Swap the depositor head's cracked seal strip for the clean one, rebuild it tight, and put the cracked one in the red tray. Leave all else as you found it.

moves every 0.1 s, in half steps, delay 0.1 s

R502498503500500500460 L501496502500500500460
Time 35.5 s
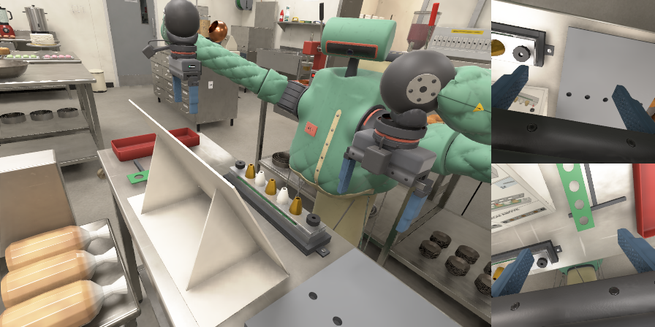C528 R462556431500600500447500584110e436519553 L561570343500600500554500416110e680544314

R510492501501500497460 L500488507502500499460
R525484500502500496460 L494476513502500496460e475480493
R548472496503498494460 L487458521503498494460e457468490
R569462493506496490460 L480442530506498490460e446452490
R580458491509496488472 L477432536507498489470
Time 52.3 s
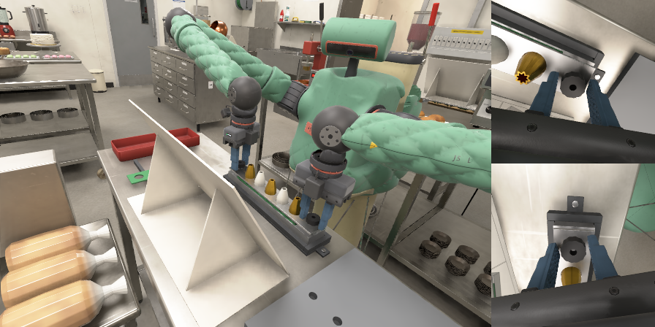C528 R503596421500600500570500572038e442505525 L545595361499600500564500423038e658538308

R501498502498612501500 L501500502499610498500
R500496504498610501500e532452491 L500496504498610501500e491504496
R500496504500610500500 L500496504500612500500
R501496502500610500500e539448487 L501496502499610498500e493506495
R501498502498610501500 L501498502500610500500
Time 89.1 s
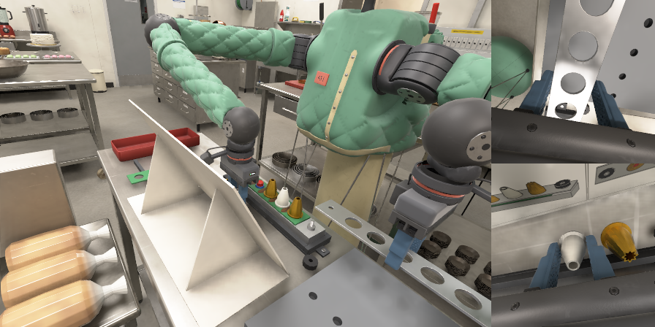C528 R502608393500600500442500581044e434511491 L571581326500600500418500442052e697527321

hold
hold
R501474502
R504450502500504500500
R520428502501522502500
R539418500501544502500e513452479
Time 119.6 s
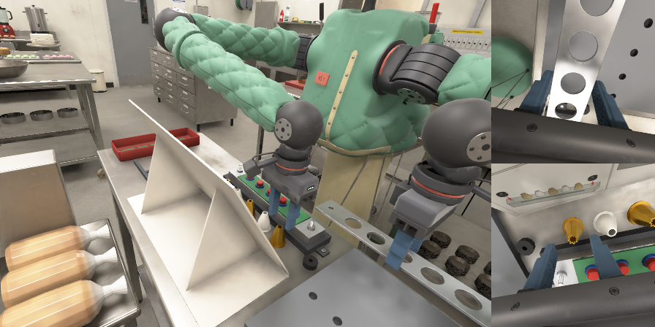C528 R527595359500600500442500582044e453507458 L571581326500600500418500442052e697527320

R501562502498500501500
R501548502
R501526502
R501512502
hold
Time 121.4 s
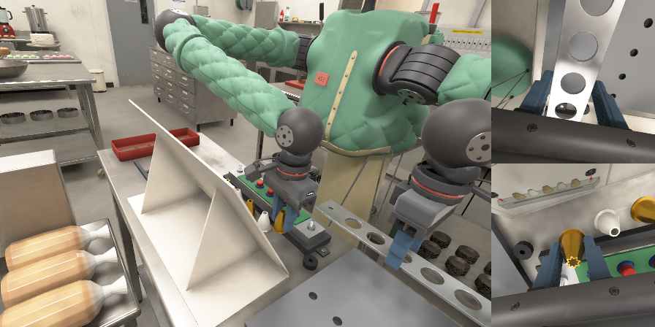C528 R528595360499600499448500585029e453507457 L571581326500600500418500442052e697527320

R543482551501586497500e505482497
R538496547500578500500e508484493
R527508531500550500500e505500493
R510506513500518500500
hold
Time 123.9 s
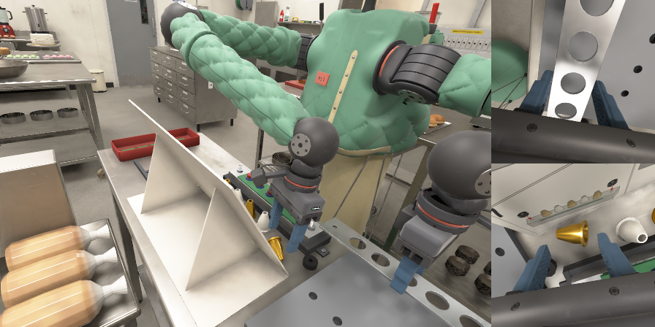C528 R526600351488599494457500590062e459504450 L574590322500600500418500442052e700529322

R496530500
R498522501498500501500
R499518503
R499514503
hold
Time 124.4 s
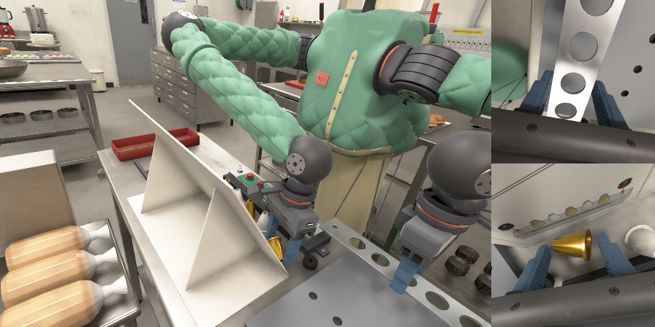C528 R525608350487599494458500591062e460509448 L574590322500600500418500442052e700529322

R501500502
R501498502500500500480
hold
hold
hold
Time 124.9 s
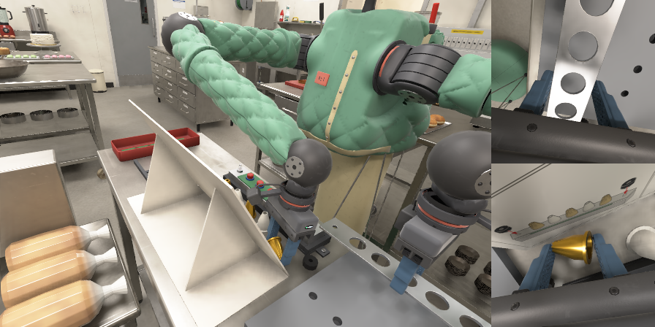C528 R525608350487599494458500591049e460510448 L574590322500600500418500442052e700529322

hold
hold
hold
R502490503
R505474504499500498495e503488498
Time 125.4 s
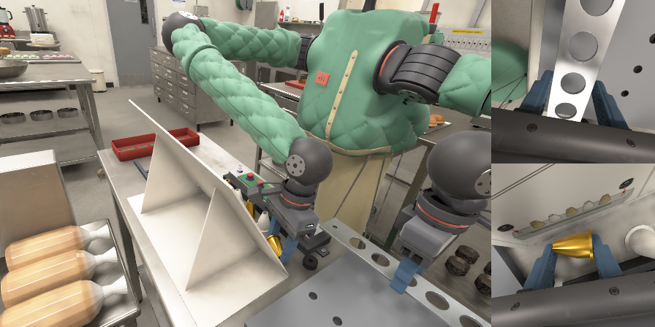C528 R525608350487599495458499591045e460510448 L574590322500600500418500442052e700529322

R507454512e501480502
R512440521e496474509
R511434531e494472513
R506434538500500500500e489468520
R488450560500498500500e473470541
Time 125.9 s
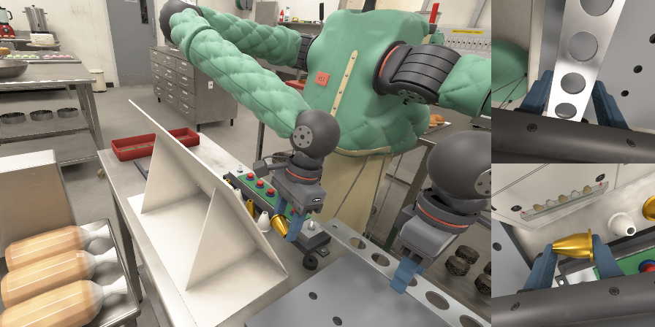C528 R527594355488599494458500591045e458502451 L574590322500600500418500442052e700529322

R469468580500496500500
R454484593500496500500
R447494597500496500500
R446500595502496499500
R446500595502496499500e457498582 L501492502
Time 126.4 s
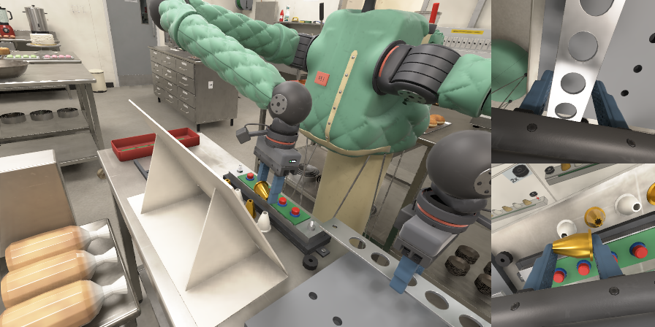C528 R517589377488599493455501589045e447495470 L574590322500600500418500442052e700529322

R445500598500494500500e458494591 L499484505
R447498597500494500500 L494474513
R447498597500496500500 L491466517
R445500598501496502500 L489462518
R445500598503496501500e472498601 L490466515
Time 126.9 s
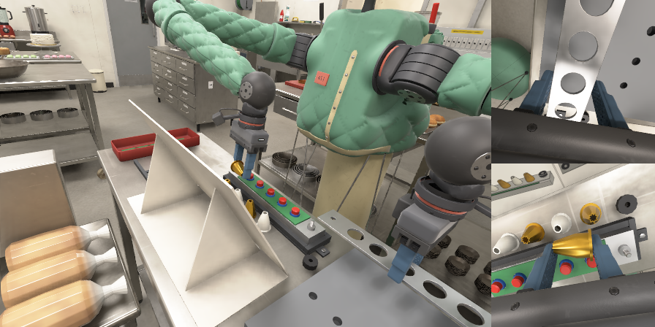C528 R502589403489599492450502587045e435493497 L572585324500600500419500442052e699528322

R444498596502494499500e478496607 L493472511
R446498595500494500500 L498482508
R447498597501496502500 L500490504
R447498597501496502500
R446500595500496500500e499508616
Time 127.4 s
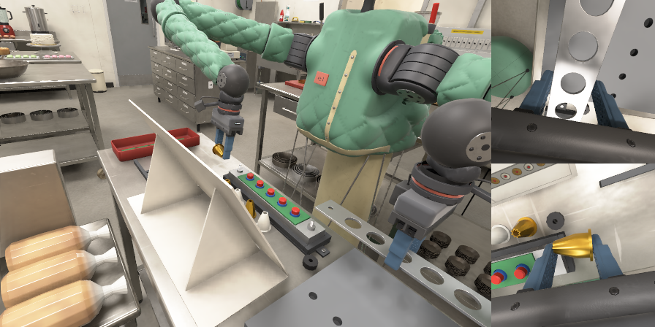C528 R487590429489599492446501584045e429493530 L571581326500600500418500442052e697527321

R446500595500496500500e506502619
R448504594500496500500
R459530581503496501500
R468558569
R483570542500498500500
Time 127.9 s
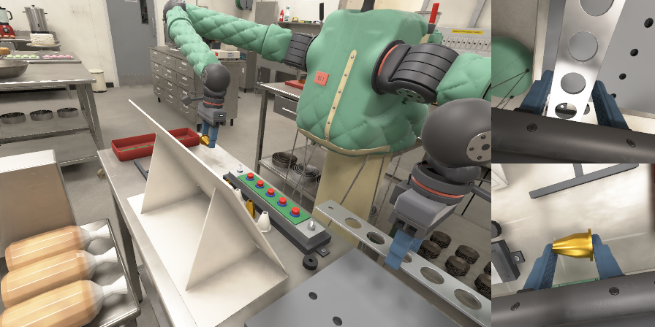C528 R474595452489599492443501582045e430496563 L571581326500600500419500442052e697527321

R495568519e495540499
R502550508e494528485
R502528503501500502517e494516485
R502512503e495508491 L502492503
hold
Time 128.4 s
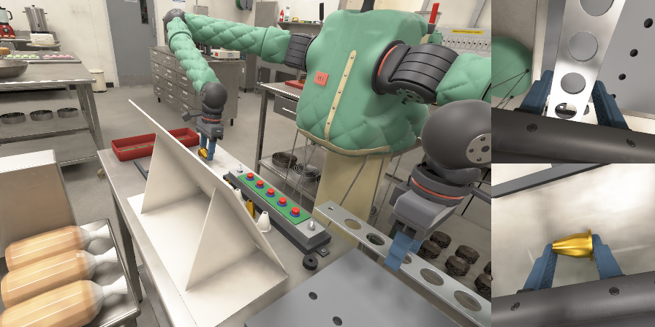C528 R472608456489599492442500582055e429505567 L571582326500600500418500442052e697527321

hold
R499494503
R501478502
R501462502498502501486
R502450499497514502500
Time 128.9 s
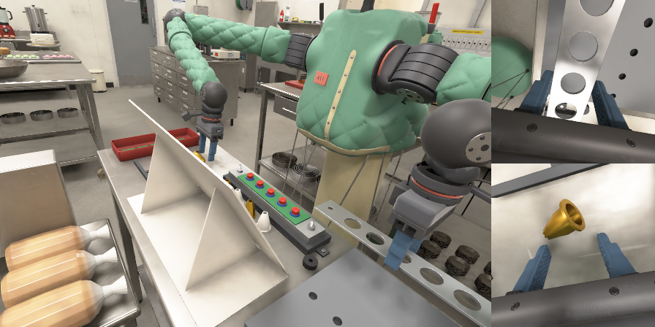C528 R472606456489599492442500582062e429505567 L571582326500600500418500442052e697527321

R502450496495528507500
R501464490495552515500e494482457
R502480487494574522500e485490430
R504492486496582525500e483500406
R505496488499584526500e486504391
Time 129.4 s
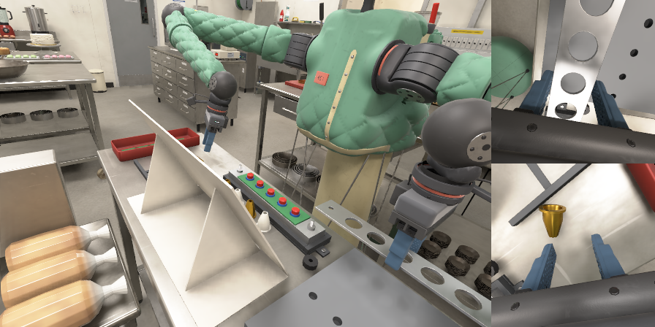C528 R473597454473596496485500599048e429500560 L571581326500600500419500442052e697527321

R505496493501586527500e492506380
R508494493507588528500e494508377
R511496496512586525500e498512384
R514496497515584522500e504512394
R512494498513566515500e510482413
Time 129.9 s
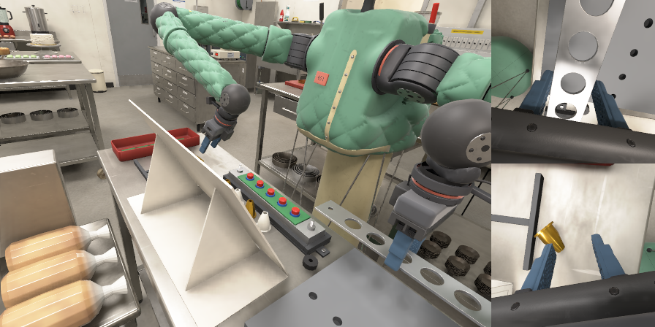C528 R475597451460586531562500579048e427502531 L571582326500600500418500442052e697527321

R509496500510546510500e512470436
R504494500506526506500e510482457
R502498503
hold
hold
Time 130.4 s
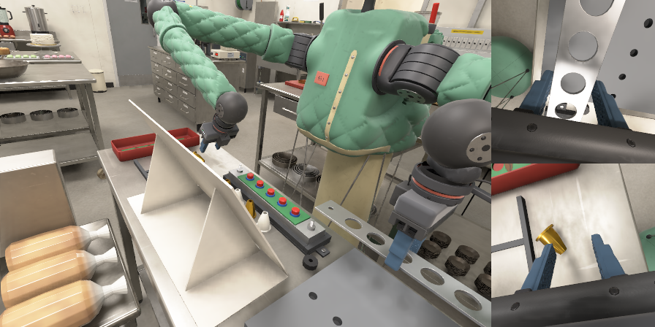C528 R476597450467581548582500557048e429498518 L571582326500600500418500442052e697527321

hold
hold
hold
R500498500
hold
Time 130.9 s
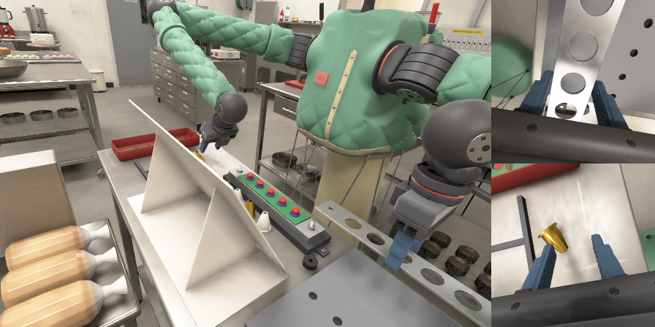C528 R476597450466581548582500558048e429498518 L571582326500600500418500442052e697527321

R501498502
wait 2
R495496499500476500500
R489498493500452500500
R483502491501440502500
R478508494501438502500e502482503
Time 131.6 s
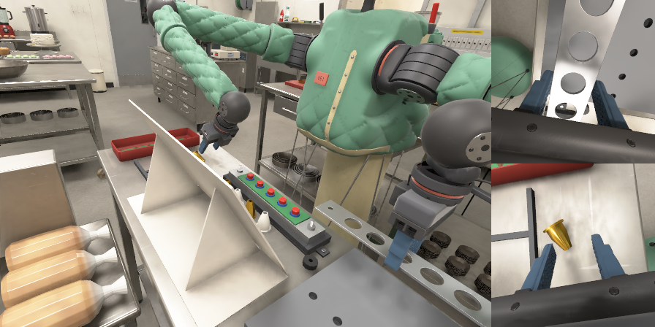C528 R475597449459581541570500571048e429496517 L571582326500600500418500442052e697527321

R478516501500460500500e501494506
R480524509
R482528513
R482528513
R484526512
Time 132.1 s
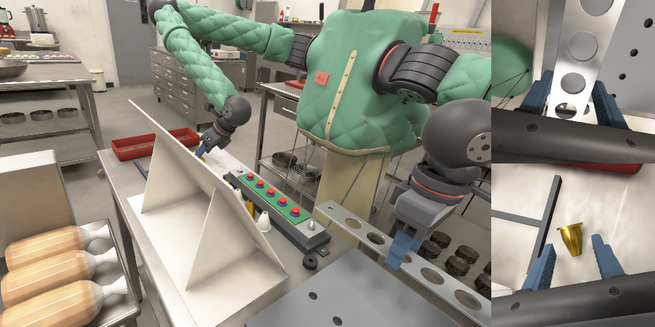C528 R469602449448581528547500588048e429496520 L571581326500600500418500442052e697527320

R485522511500500500475
R492512509
hold
hold
hold
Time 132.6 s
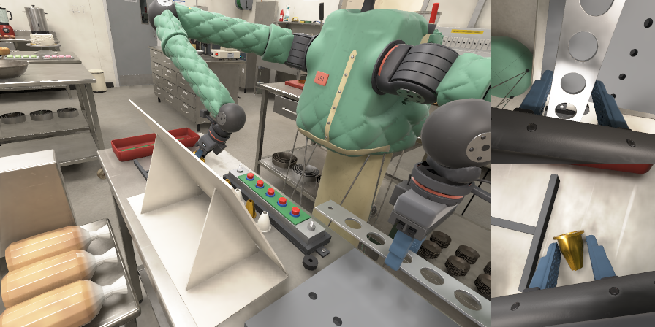C528 R466607451448581528547499588029e428499522 L571581326500600500418500442052e697527321

hold
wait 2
R501474502
R503454501495500496500
R508462498483500470500
R515484494470500443500
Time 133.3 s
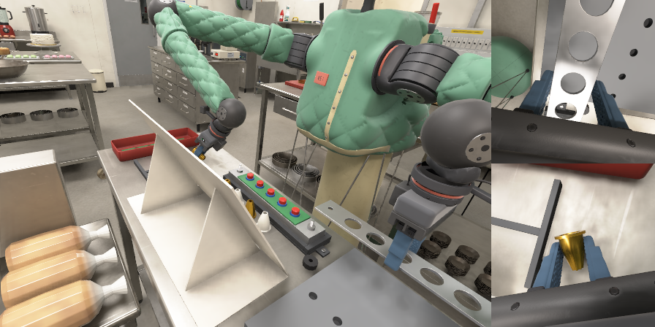C528 R466603451449582527547500588028e428496525 L571582326500600500418500442052e697527321

R519494494461500428500e496548659
R520496491458500423500
R523494487455500417500
R526492485454500411500
R524488486452500412500
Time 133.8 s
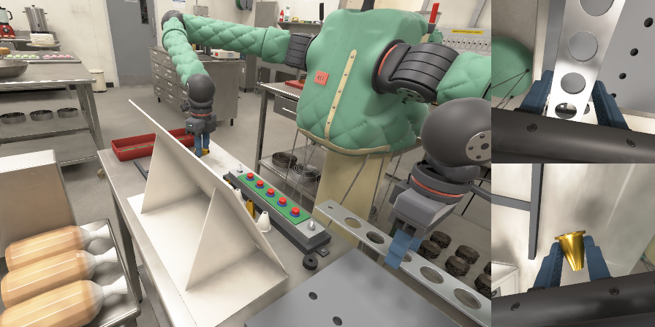C528 R471600448510599496546499589028e428509565 L571581326500600500418500442052e697527321

R519486489456502419500
R514488492462502430500e522590554
R506500494473502453500
R503510498484502477500
R503516501494500490500
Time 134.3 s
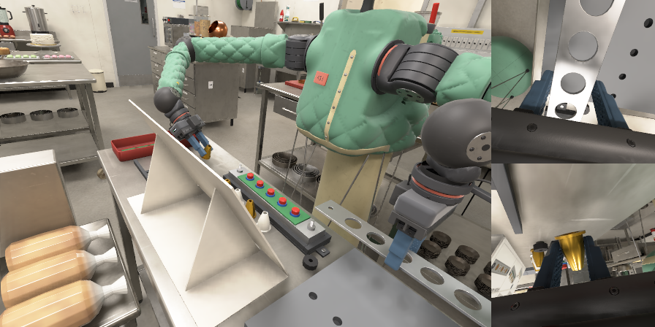C528 R476598445567566465546500589028e435532587 L571581326500600500418500442052e697527321

R504520502
R502520503
R502518503500500500520
R499510503
hold
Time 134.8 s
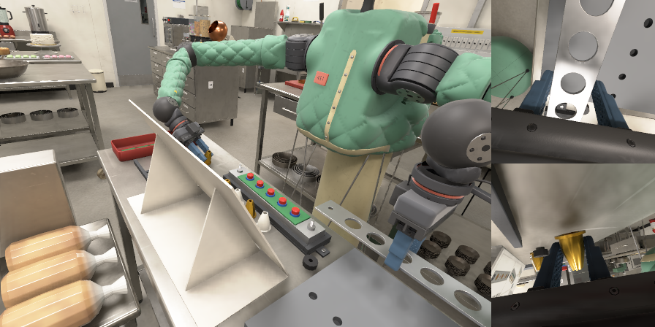C528 R476604444570562464546500589028e435537587 L571582326500600500418500442052e697527321

hold
hold
hold
R494482506
R485464511499500503496
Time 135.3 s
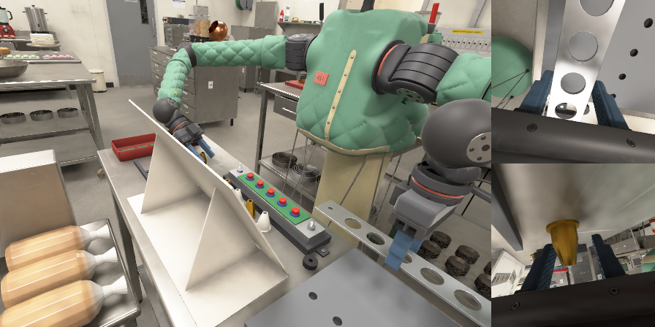C528 R476604444570562464546500589048e435537587 L571582326500600500418500442052e697527321

R480450514506500515500
R484448512515500531500e489434485
R496462505526500550500e479410455
R509482500534500564500
R511490496538500570500
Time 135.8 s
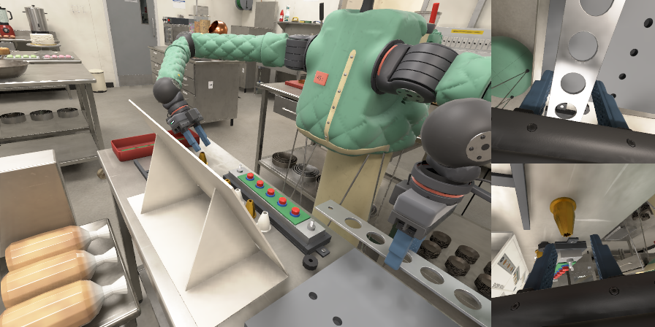C528 R472594446554579472546500589044e434523585 L571581326500600500419500442052e698527321

R509490495539500572500
R506490499529500559500
R505492501520500539500e491444411
R503496505511500519500e496468445
R500496504505500509500
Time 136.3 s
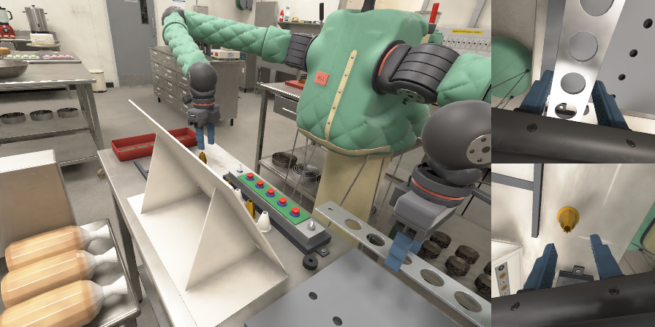C528 R474592445503600498547500588044e429502560 L571582325500600500418500442052e697527320

hold
hold
hold
hold
R492514502
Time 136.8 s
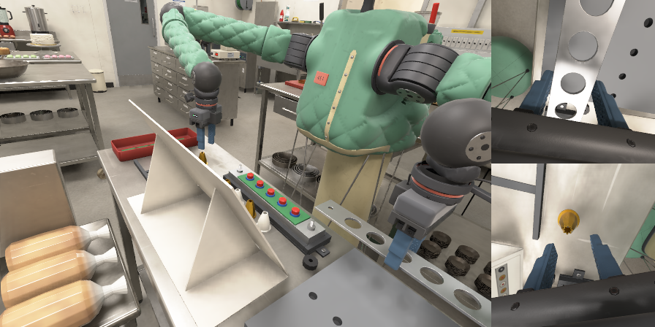C528 R474592445500600500547500588044e428500557 L571581326500600500418500442052e697527321

R484532504
R484552504
R490566503499500498500
R498556504
R499538503
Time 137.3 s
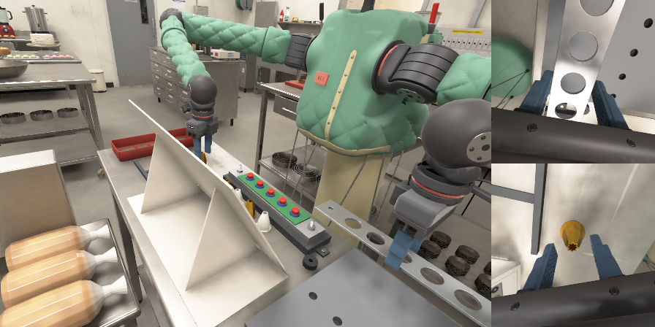C528 R471603445500600500547500588044e427507556 L571581326500600500418500442052e697527321

R501518502
hold
hold
R502496503500500500479
hold
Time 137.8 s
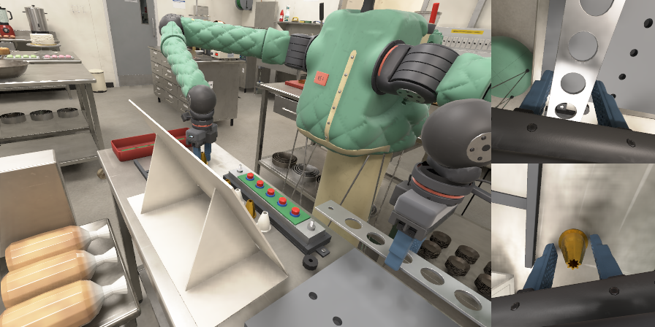C528 R471608445500600500547500589044e427510556 L571582326500600500418500442052e697527321

hold
hold
hold
R499498503500500500494
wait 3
R501476502e500482493
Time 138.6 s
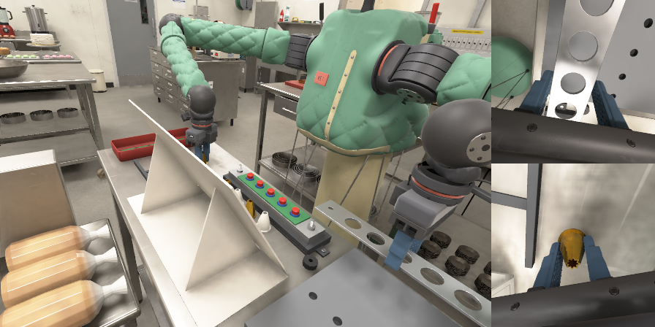C528 R471608445501600500547500589028e427510556 L571582326500600500418500442052e697527321

R503450501498500501500
R509424495
R517410486
R538434462e500462440
R560464436
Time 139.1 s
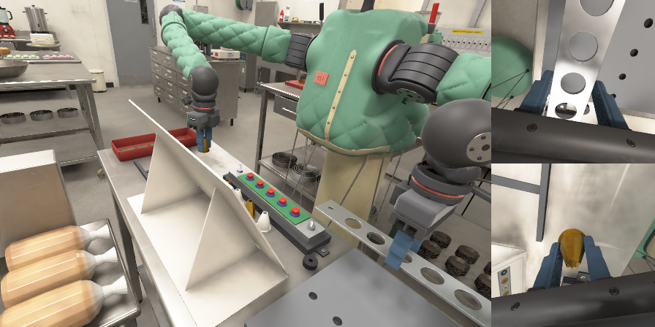C528 R474592443500600499547501588028e428502556 L571581326500600500419500442052e697527321

R571488423
R573496422
R572496424e505500380
R573496426e514498375
R575494425e517502377
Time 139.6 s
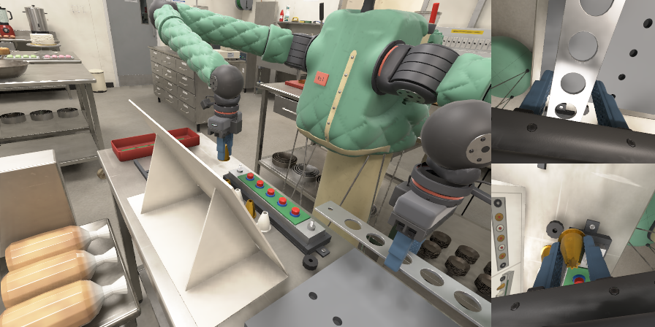C528 R493590421500600500547500588028e428498527 L571582326500600500418500442052e697527320

R573496426e524506380
R574496423
R572496424
R571496423
R570496425
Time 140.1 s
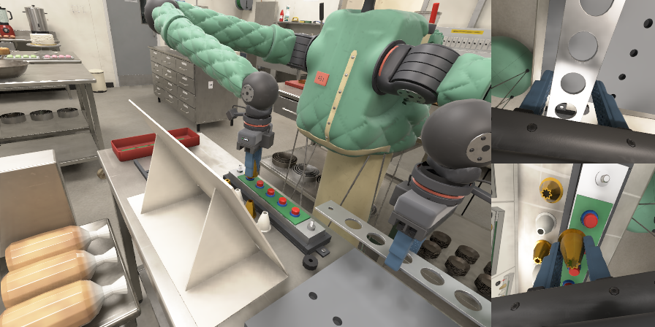C528 R513589399500600500547500589028e434498495 L571582326500600500418500442052e697527320

R575496425e547508393
R575496425
R572494424
R568498429
R547510450
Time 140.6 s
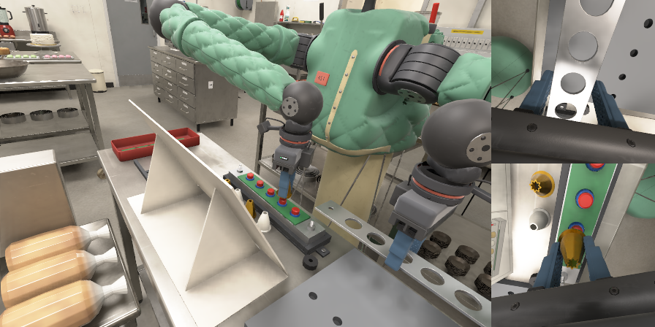C528 R533589378500600500547500588028e447500468 L571582326500600500418500442052e697526320

R526524476
R509526492
R503522501
R502518503
R501516502500500500516
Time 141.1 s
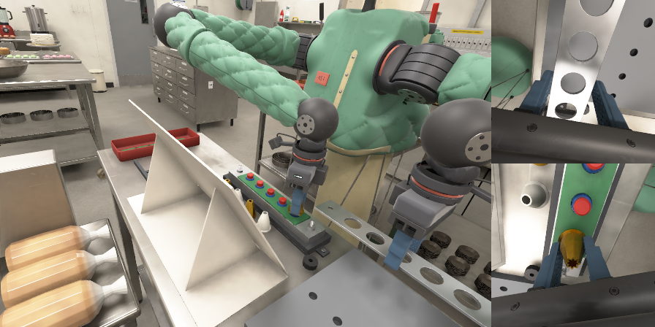C528 R538596372500600500547500589028e452504459 L571581326500600500418500442052e697526320

R501510502
hold
hold
hold
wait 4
R499476503e508488493
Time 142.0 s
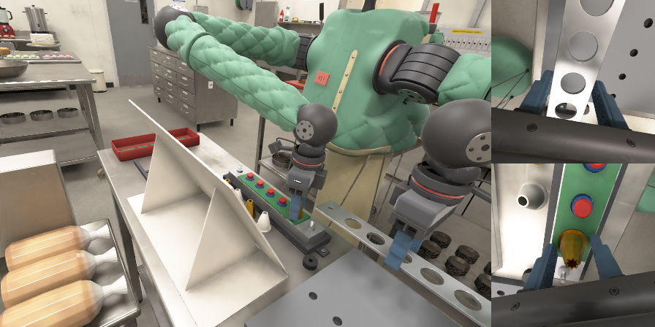C528 R538598372500600500547500589044e452506458 L571582326500600500418500442052e697526320

R498456504500496500500e504476500
R483454503498470501500e496486509
R466464501498442501500
R453486499500422500500
R446506499501412502500
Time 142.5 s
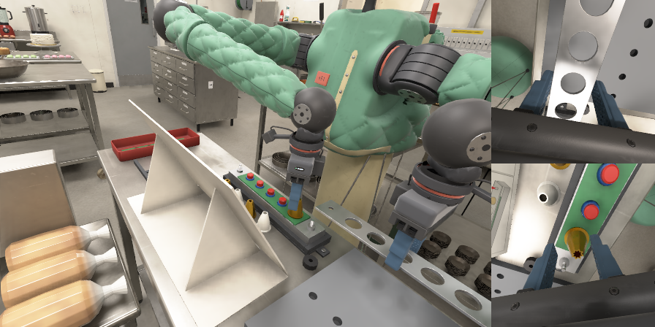C528 R534589372500600499525501597044e451501462 L571581326500600500418500442052e697526320

R445514497501408502500
R449512499500414500500
R463508500500432500500
R473504501500454500500e496510505
R489500501500478500500
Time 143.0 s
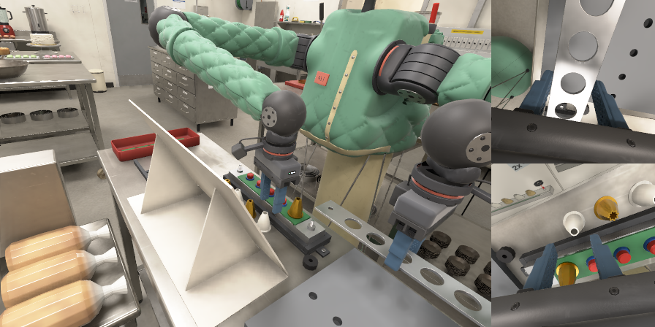C528 R521593371500600500450500587044e445507468 L571582326500600500418500442052e697527320

hold
hold
hold
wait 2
R500496504
hold
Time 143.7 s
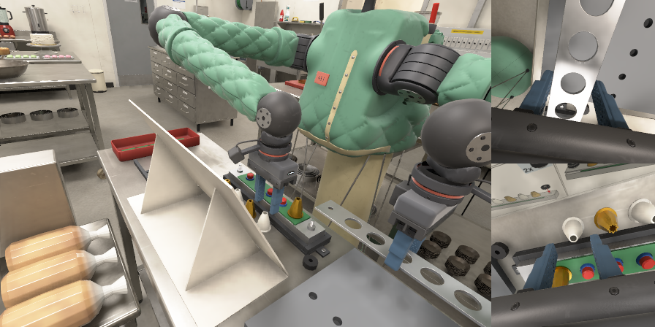C528 R519593371500600500442500582044e445506469 L571582326500600500418500442052e697527320

hold
hold
R501512502
R499530503
R499550503
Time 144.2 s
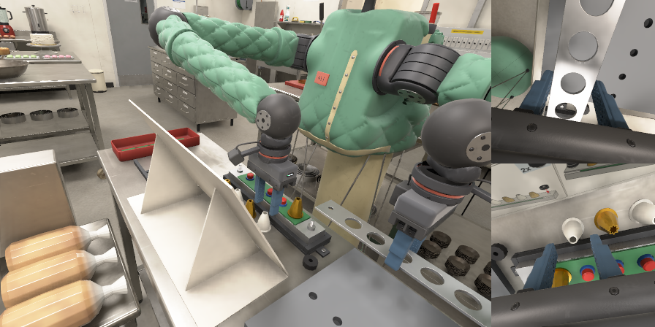C528 R519595371500600500442500582044e445507469 L571582326500600500418500442052e697527320

R499560503499500503500
R501552502
R501530502
R499514503
hold
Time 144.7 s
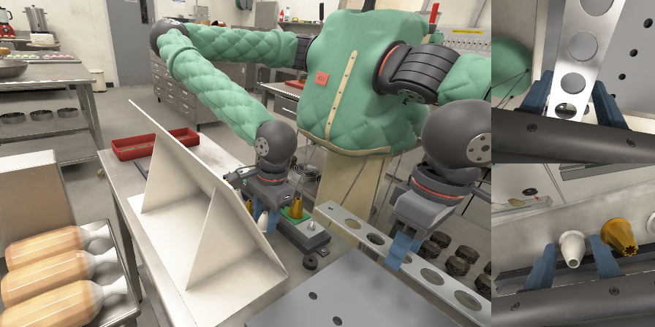C528 R519608371499600500442499582044e446514467 L571582326500600500418500442052e697527320

hold
R501496502500500500479
hold
hold
hold
hold
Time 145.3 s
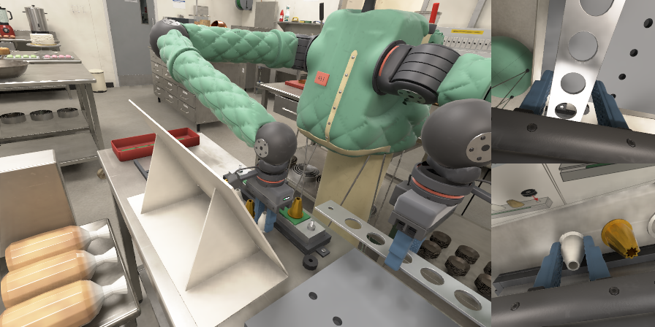C528 R519608370499600500442499582028e446515466 L571582326500600500418500442052e697527320

R500496504
R500496504499500498495
hold
hold
R501498502
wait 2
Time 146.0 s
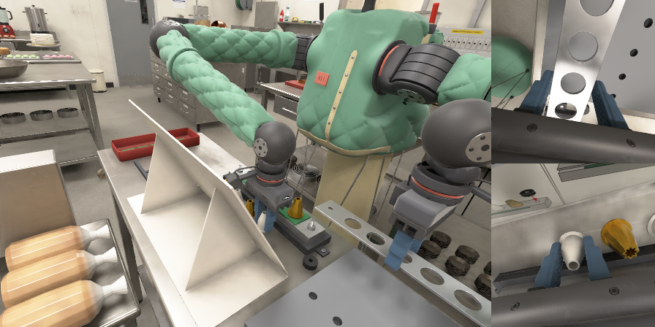C528 R519608371500600500442500582028e445515467 L571582326500600500418500442052e697527320

hold
R500476504
R502454503
R506428506500508500500
R511416512500520500500e506454499
R527430526500548500500
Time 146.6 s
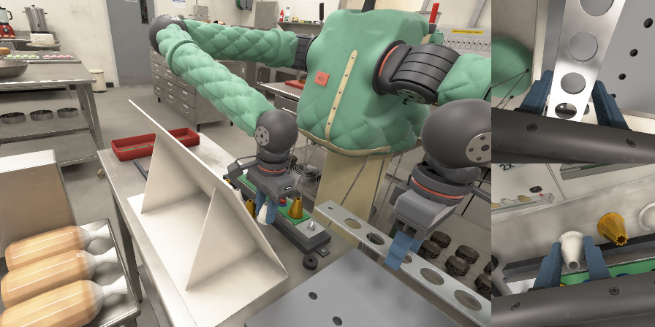C528 R519599371500600500444500583028e445510468 L571582326500600500418500442052e697527320

R542458541500576500500
R545480546500584500500
R541494543500580500500
R528514528500554500500
R513526515500528500500
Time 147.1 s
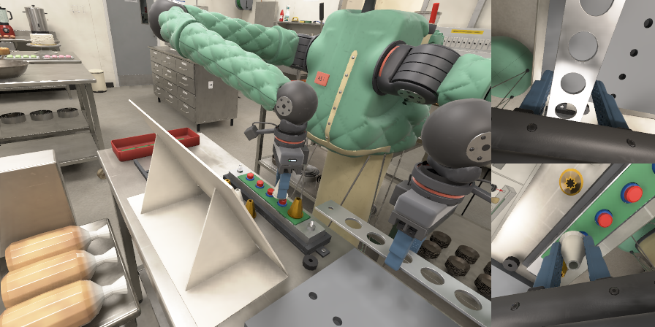C528 R529589380499600500504500600028e446501470 L571581326500600500418500442052e697527320

R507526508
R502520503499502498500
R501518502
R499516503500500500516e506512487
R500508504
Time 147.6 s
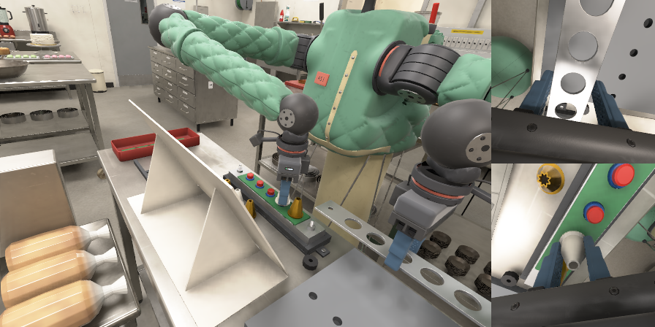C528 R531596382500600500517500599028e446505468 L571582326500600500418500442052e697527320

hold
hold
hold
hold
R501474502
R497454502500494500500
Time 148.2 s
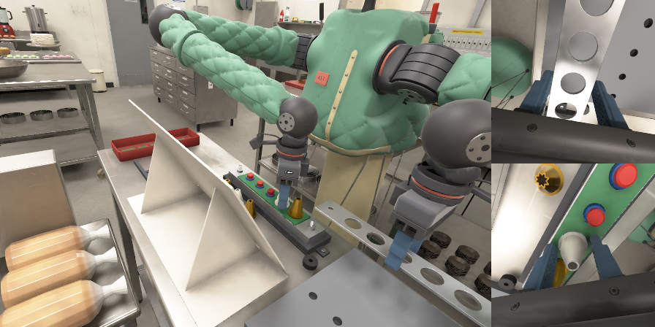C528 R531598382500600500516500599044e446505468 L571582326500600500418500442052e697526320

R471456502500466500500
R442474503500436500500
R423496502500418500500
R423512502500416500500
R442514503500434500500e489514520
